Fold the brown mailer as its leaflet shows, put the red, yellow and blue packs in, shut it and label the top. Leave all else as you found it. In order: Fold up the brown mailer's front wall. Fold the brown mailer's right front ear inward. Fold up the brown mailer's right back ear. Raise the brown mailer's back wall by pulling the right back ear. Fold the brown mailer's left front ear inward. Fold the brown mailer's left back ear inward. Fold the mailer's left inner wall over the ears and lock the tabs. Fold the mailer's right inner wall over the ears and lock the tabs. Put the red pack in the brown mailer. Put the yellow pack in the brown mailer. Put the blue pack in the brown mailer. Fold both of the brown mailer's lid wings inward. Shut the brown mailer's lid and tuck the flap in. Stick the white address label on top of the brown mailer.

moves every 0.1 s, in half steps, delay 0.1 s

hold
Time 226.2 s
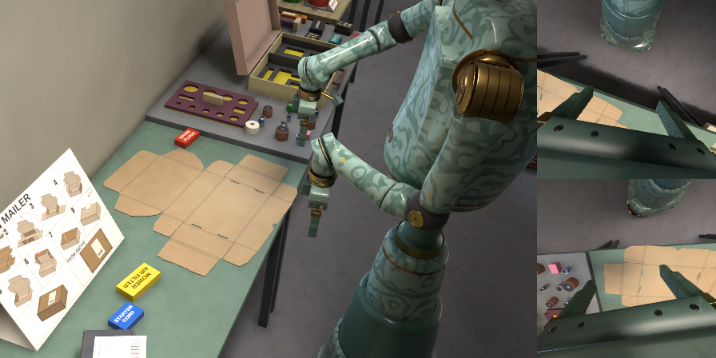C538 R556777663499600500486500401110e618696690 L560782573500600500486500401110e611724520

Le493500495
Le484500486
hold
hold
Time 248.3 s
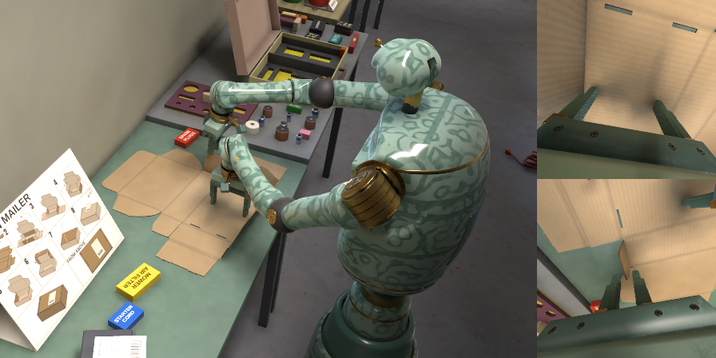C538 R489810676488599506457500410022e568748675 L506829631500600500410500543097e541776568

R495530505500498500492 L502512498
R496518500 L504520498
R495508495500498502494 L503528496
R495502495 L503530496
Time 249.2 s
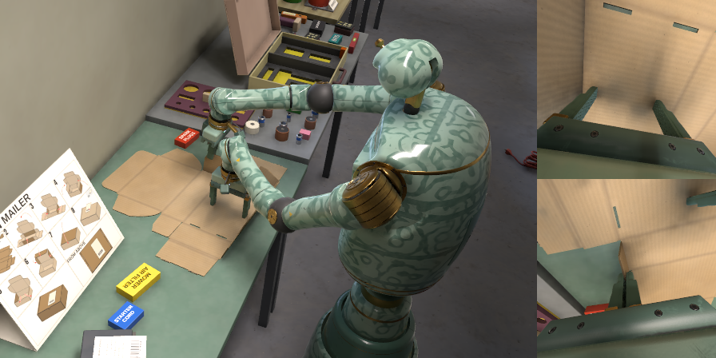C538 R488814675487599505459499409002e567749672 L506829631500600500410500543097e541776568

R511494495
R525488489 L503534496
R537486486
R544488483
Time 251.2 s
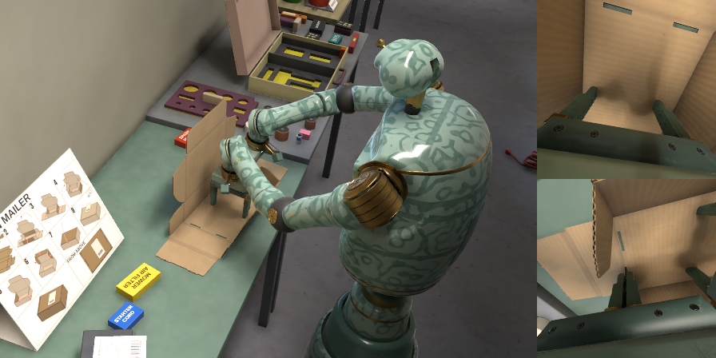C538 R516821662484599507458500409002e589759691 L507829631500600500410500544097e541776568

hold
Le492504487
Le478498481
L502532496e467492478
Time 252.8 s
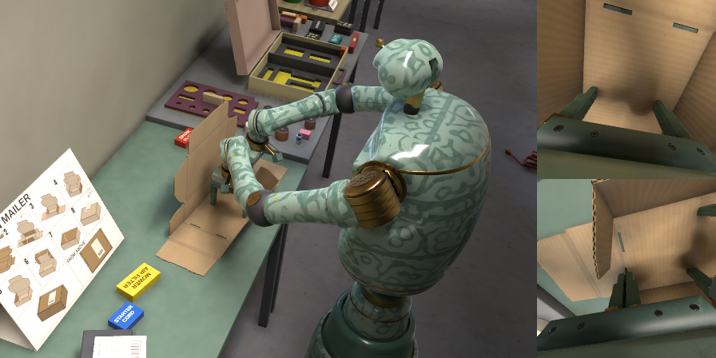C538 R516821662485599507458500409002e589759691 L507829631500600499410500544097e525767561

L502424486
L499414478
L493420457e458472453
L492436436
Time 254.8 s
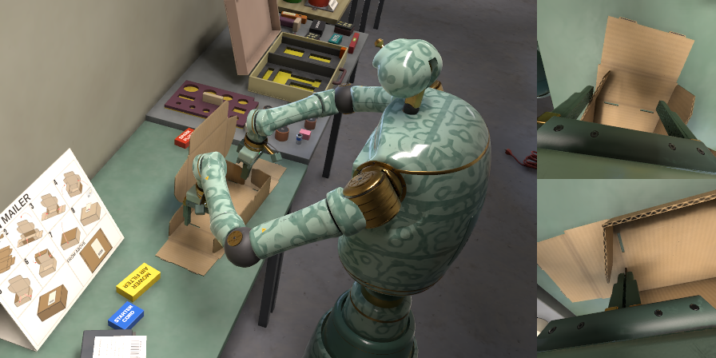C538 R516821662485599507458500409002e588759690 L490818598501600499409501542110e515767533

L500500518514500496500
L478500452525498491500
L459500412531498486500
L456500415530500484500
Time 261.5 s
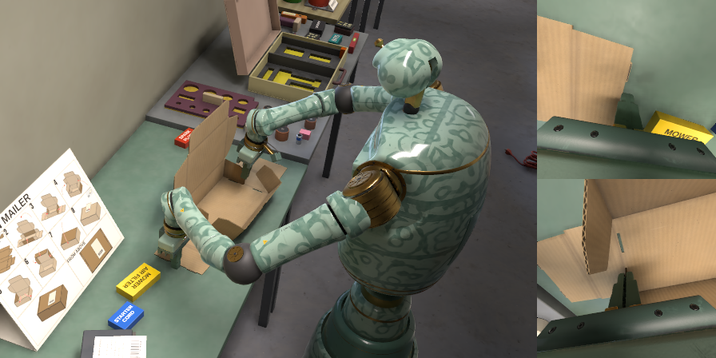C538 R516821663485599507458500409002e589759690 L473830569499600499458499409000e515765512

L506484517
L507468521
L509452527
L515446539
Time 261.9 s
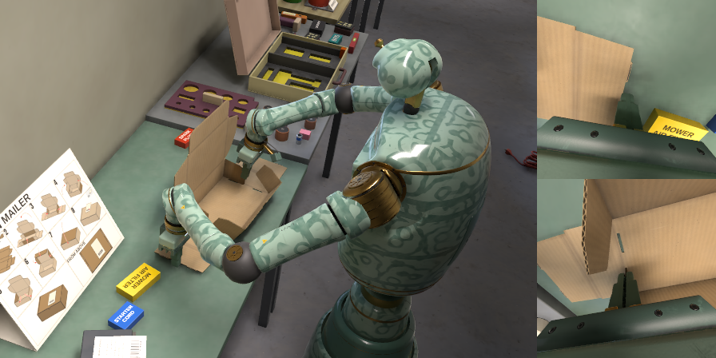C538 R516821663485599507458500409002e589759690 L474826570499600498458498409000e514763511

L520450546508500497500
L525462557519500490500
L528478565530502484500
L533500573538502481500
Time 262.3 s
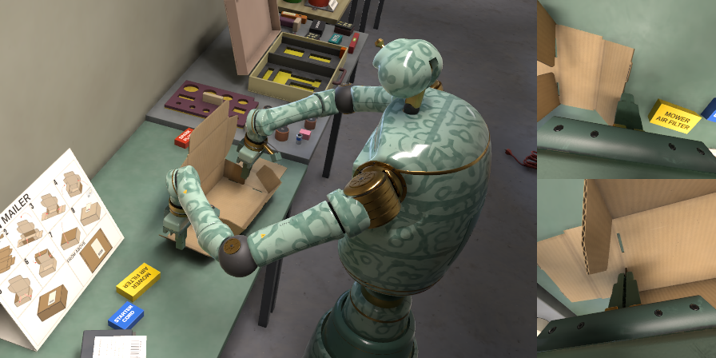C538 R516821663485599507458500409002e588759690 L477815578502600505458506410000e512761513

L528512563534500484500
L517536538521498489500
L503558512506500497500
L495566493491500505500
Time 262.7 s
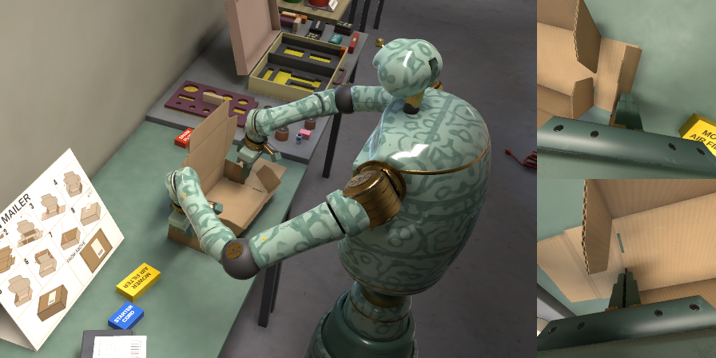C538 R516821663485599507458500409002e589759690 L482820588511597524459526413000e515766514

L495560489485500508500
L498540498487500506500
L503520510494500503500
L506502515500500500500
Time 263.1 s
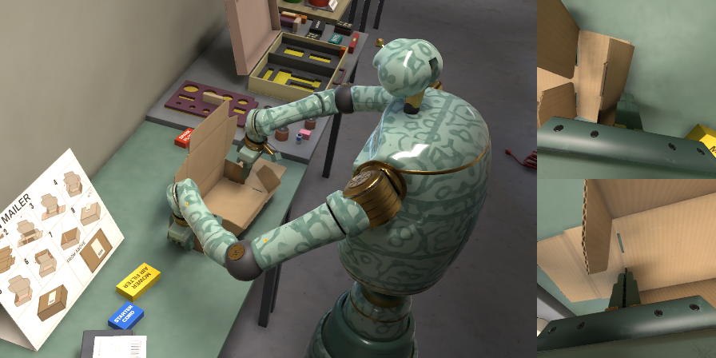C538 R516821663485599507458500409002e588759690 L481828586507599515458517411000e516768517

L508492517506500497500
L508474519507500495500
L511458525509500495500
L514450535511500495500
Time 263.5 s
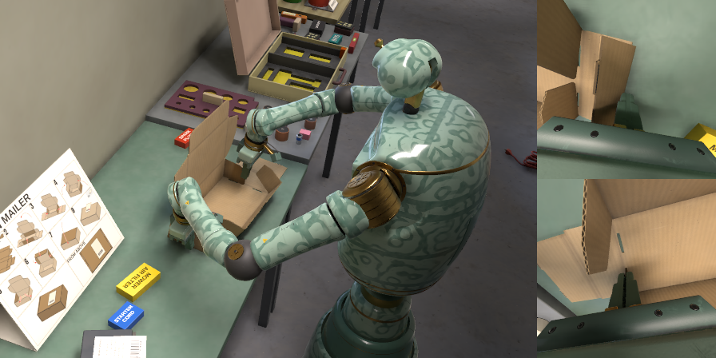C538 R516821663486599507458500409002e589759690 L482825587508598517458519411000e515766516

L519452542511500495500
L522456552511500495500e496498519
L525464559
L527474561502500500500
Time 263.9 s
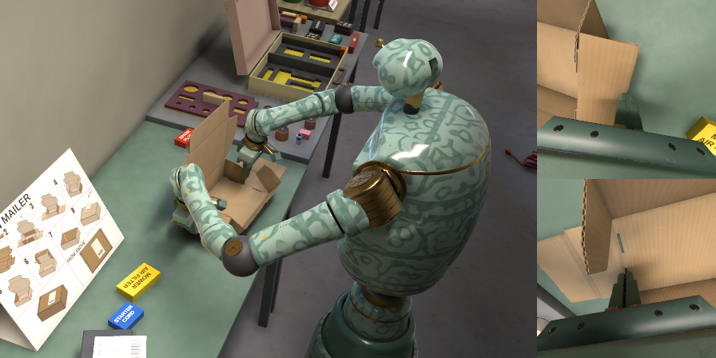C538 R516821663486599507458500409002e588759690 L485814594511597524459526412000e514764519

L525484559496500502500
L520490548492502503500
L514490537490502503500
L512490533491500505500
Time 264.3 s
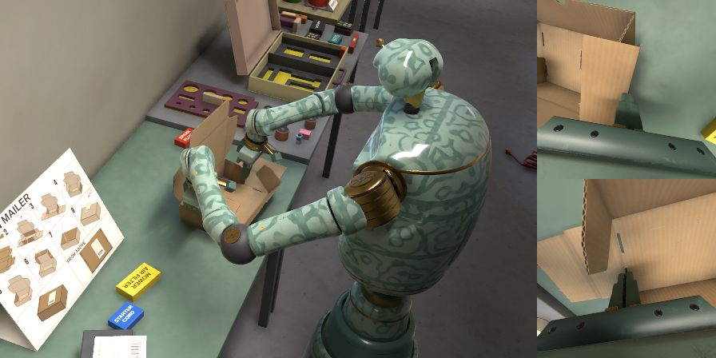C538 R516821663485599507458500409002e588759690 L490809604510597520458522412000e512762527

L512490533493500505520
L509496523
L503502510498500500540
L495506495500500500527
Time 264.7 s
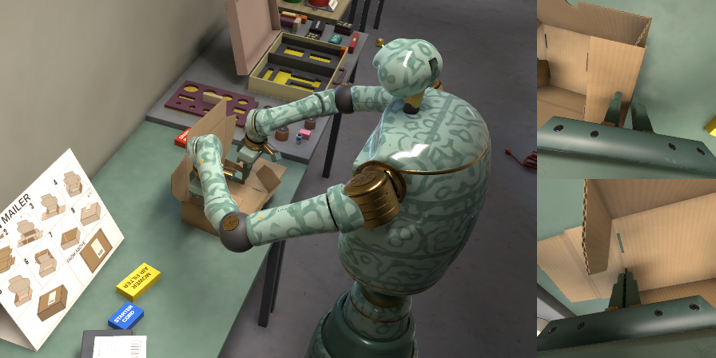C538 R516821663485599507458500409002e588759690 L492807608507599515458517411032e511760531

L495508491
L493508491
hold
hold
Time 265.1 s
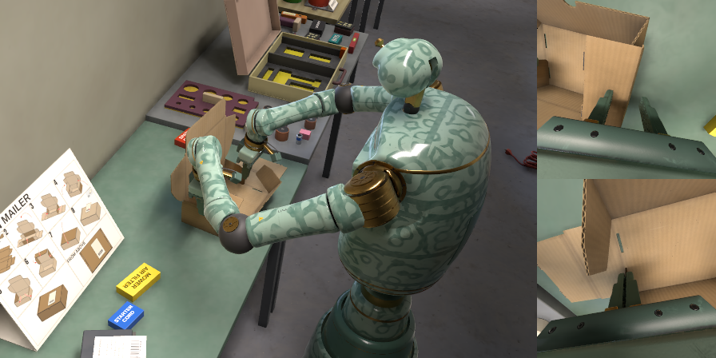C538 R516821663485599507458500409002e588759690 L491808607507598517458518411046e511761530

hold
R504510500497498494512
R504496500 L496506498
R502472500
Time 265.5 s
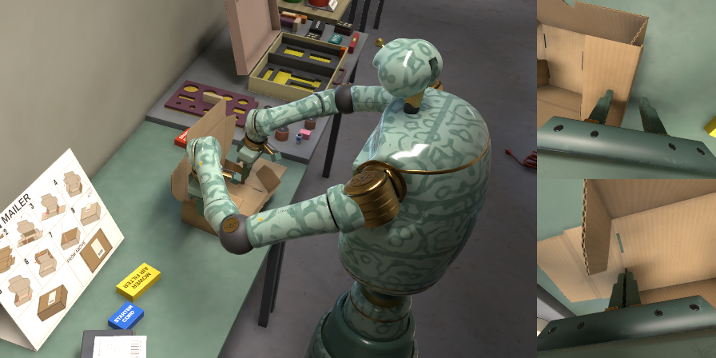C538 R516822663487599506458500409014e588759690 L491808607508598517458519411046e511761530

R500444498
R504434498500500500500
R506438497500494500500
R506460499502466496500
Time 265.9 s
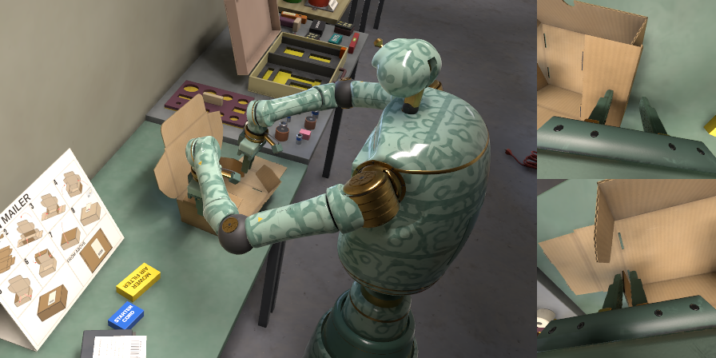C538 R517811662487599506459500409014e588753693 L491808607508598517458519411046e511761530

R506482501503434492540
R506496501503416490540
R504496503503414492540 L500506498
R504496503501414492540
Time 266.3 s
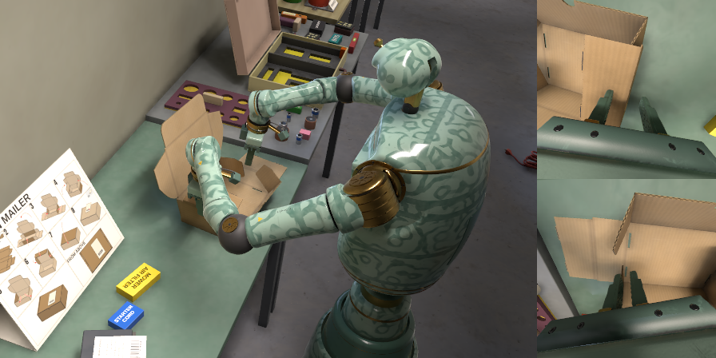C538 R518807663490599502504503400014e588752694 L491808607508598517458518411046e511761530

R506496503501414492540
R506496501503414492540
R506496501503414492540
R504494503503412492540
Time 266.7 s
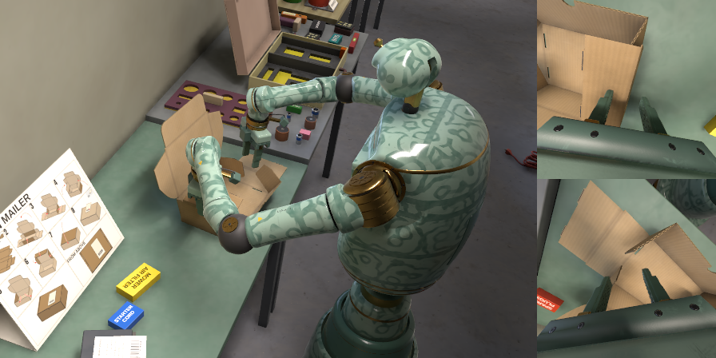C538 R519806663495600499561502421077e587752694 L491808607507598517458518411046e511761530

R504496503503418492518
R502498502501448494500
hold
hold
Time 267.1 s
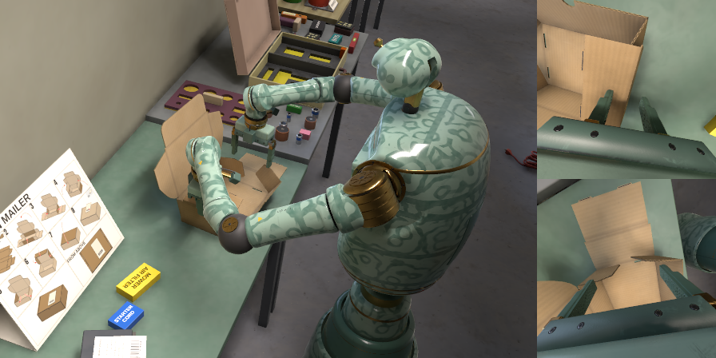C538 R520805664500600500590500457110e586751693 L491808607508598517458518411046e511761530

R502500500
hold
R500502500500498500500
R498510502500486498500
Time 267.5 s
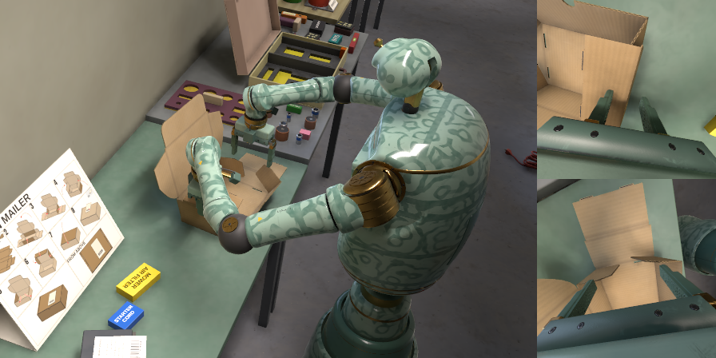C538 R520805664500600500590500457110e586751693 L491808607507598517458518411046e511761530

R497518504498476496500
R497522504498482496500
R498522502500492500486
R498522500502498504500
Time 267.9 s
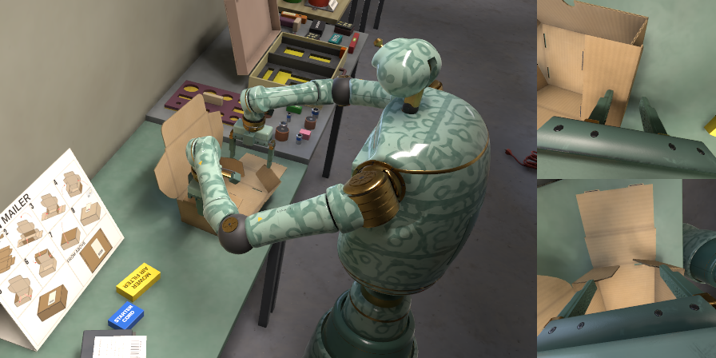C538 R519809665503600499595497468106e586754691 L491808607508598517458518411046e511761530

R498524500503500506466
R498536500
R498536500500502502474
R500532500
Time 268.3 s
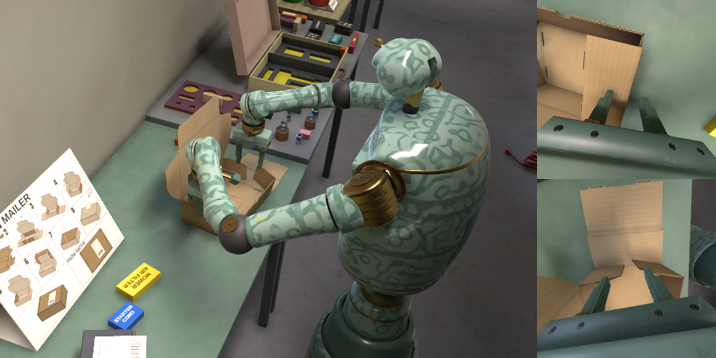C538 R518812665500600500595501469046e586756690 L491808607507598516458518411046e511761530

R500520500
hold
hold
L500512504507498505512
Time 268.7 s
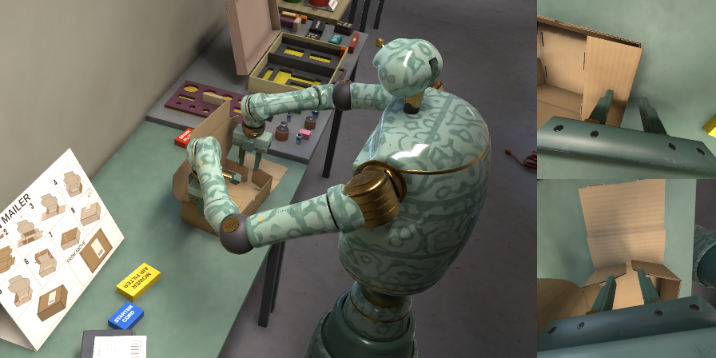C538 R518813665499600501595501469038e586756690 L491808607507598516458517411046e511761530

L501522506511498511516
L503524510508498515500
L504520514502498518500
L504518516496498519500
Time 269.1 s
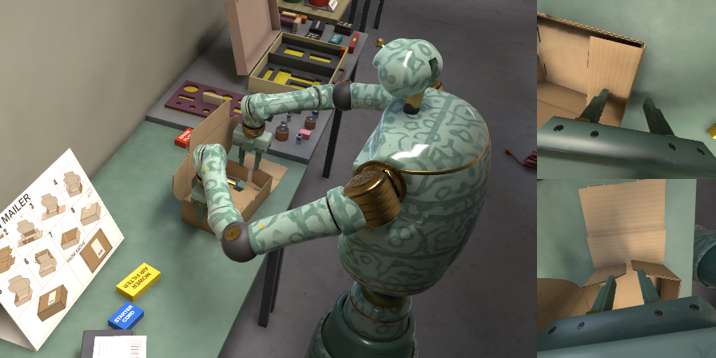C538 R518813665499600501595502468038e586756690 L492812608497598521458518411062e514765527

L504518516496498521500
L501518512496498521500
L499522508496498521500
L497522506494500521500
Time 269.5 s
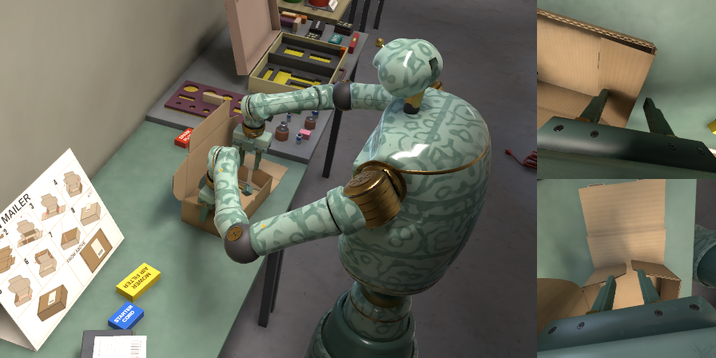C538 R518813665499600501595502468038e586756690 L492815610482597519457509410062e515767529

L497524504496500521494
L496532502499498526500
L494538501504498532490
L494538501508500529500
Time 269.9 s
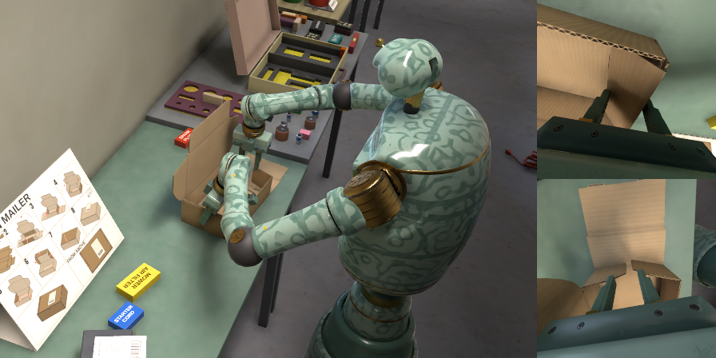C538 R518813665499600501595502468038e586756690 L492821611464592518457501410046e518771529

L492532497509502523488
L490520487504502514500
L487510477497500506474
L488502481
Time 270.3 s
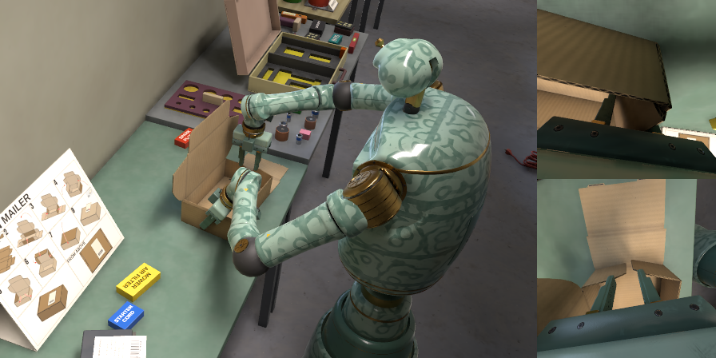C538 R518813665498600501595502469039e586756690 L491824609454586521456499410019e520774525

L491498491
hold
hold
hold
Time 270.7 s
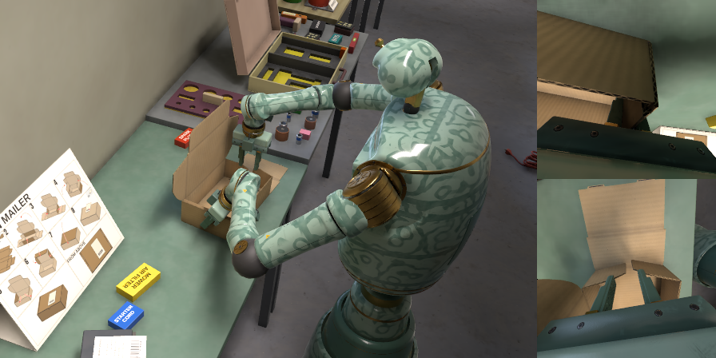C538 R518813665499600501595502468039e586756690 L490824608455587521456499410012e520773524

L494500497498498500496
L496500497498498500510
L496504498498498502509
L496510498
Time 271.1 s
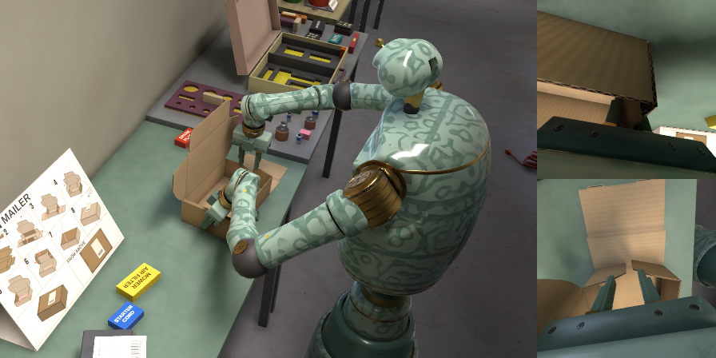C538 R518813665499600501595502468039e586756690 L490824608454586521457499410020e520774524

L496514502
L498520500
L498524500
L498528500
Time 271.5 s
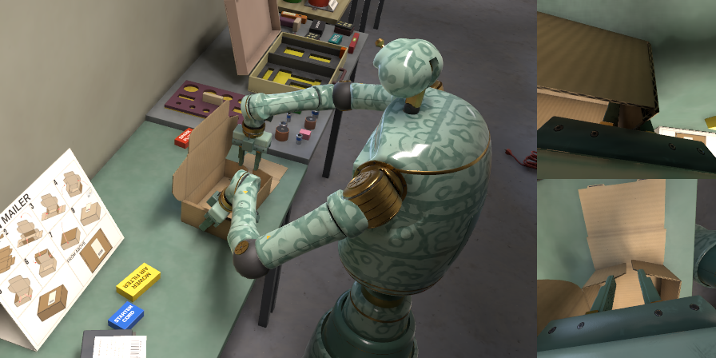C538 R518813665498600501595502468039e586756690 L490826608454586521457499410020e520774524

L496522500
L496512498500500502488
L494506501
L494504501
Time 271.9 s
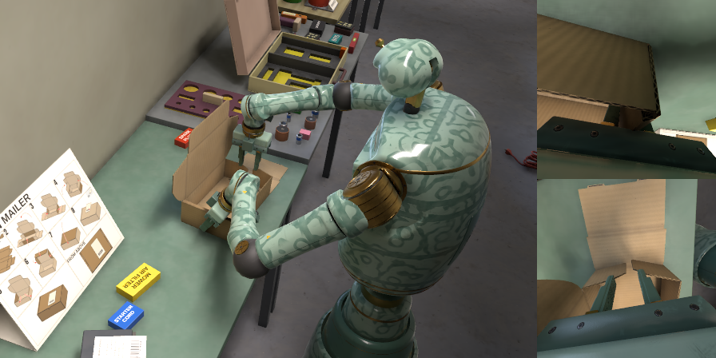C538 R518813665498600501595502468039e586756690 L490826608455587520457499410010e520774524

L496502502
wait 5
L496502500
L494506501498500504500
L494514501
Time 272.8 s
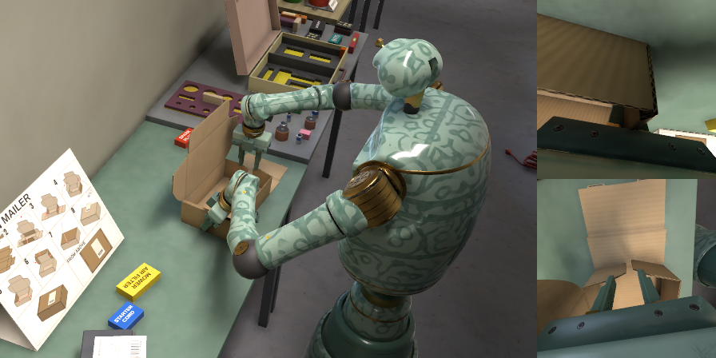C538 R518813665498600501595502469039e586756690 L490826608455587521457499410009e520774524

L494520501497500504500
L494528499
L494534499495500507500
L494538499
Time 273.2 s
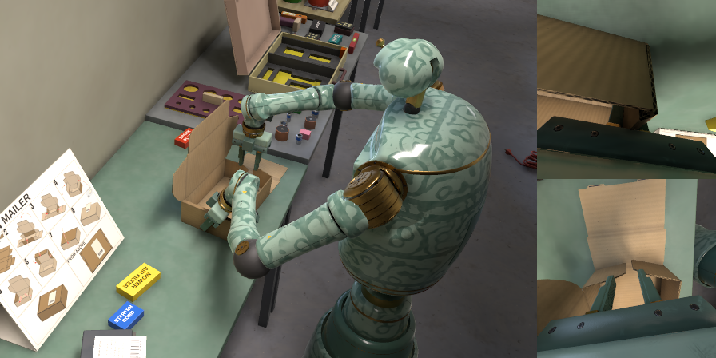C538 R518813665498600501595502469039e586756690 L490826608455587520456498410010e521774525

L494540499
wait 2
L494542499495498505500
L494544499
hold
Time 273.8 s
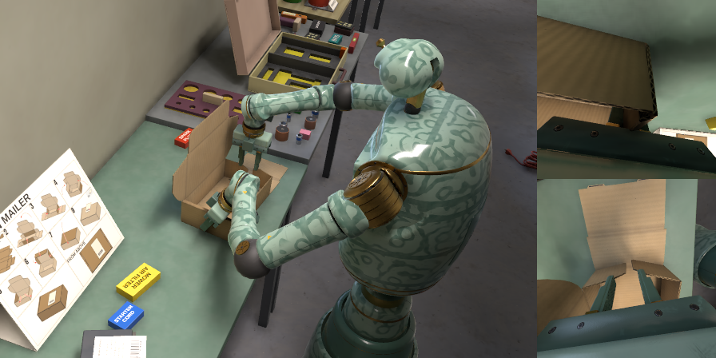C538 R518813665498600501595502469039e586756690 L490826608455587520456497410010e521774525

hold
L496546498493496507500
L496546497491496507500
hold
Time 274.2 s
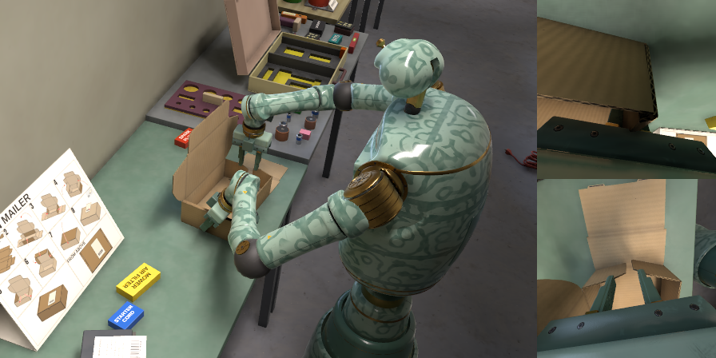C538 R518813665498600501595502469040e586756690 L490827607454587519456496410011e521774525

L498544498493498507508
hold
hold
hold
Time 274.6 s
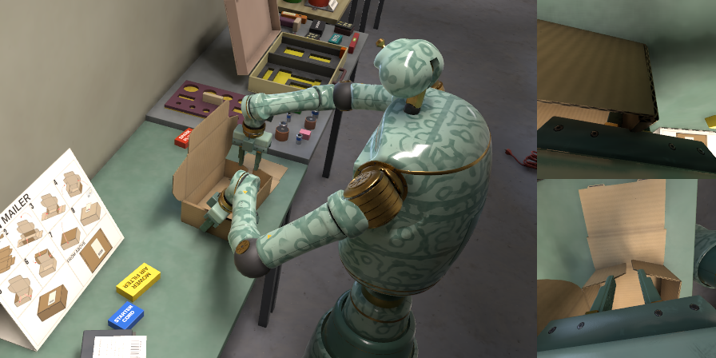C538 R518813665498600501595502469039e586756690 L490827607454587518455495411012e521775526

hold
hold
hold
R502498496498514496517 L496532498500496504500
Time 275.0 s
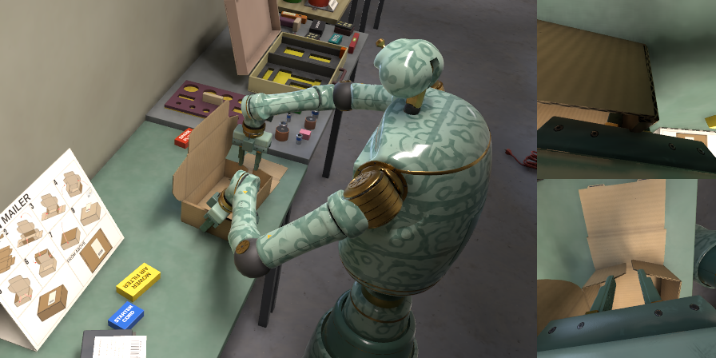C538 R518813665498600501595502469039e586756690 L490827607454587518455495411012e521775526

R504482500498526496507 L496524498504496502500
R517488524498522496500 L496520497
R527506553
R519534538
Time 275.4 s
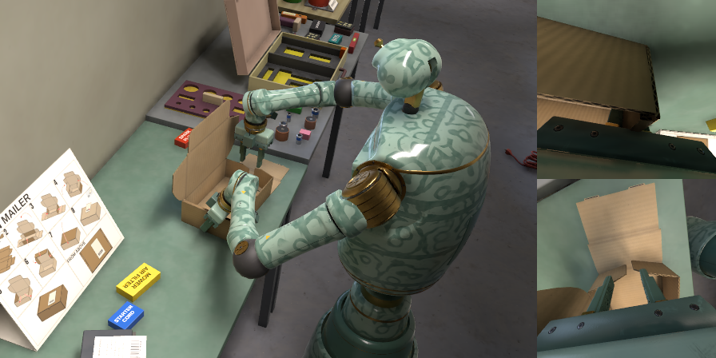C538 R521811670500600500590500457046e590755694 L490827608456588519456497410011e521775525

R496546498500500500524
R472536449
R456518419500500500540
R444506406500500500539
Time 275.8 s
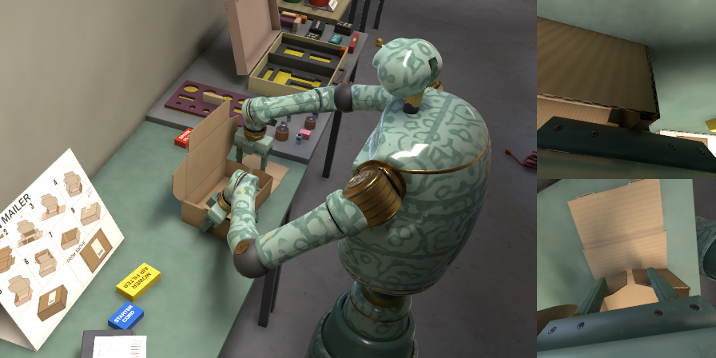C538 R518818663500600500590500457088e585758688 L490827607456588519456497410011e521774525

R441502412
R457500441500500500500
R480500470
R510502485
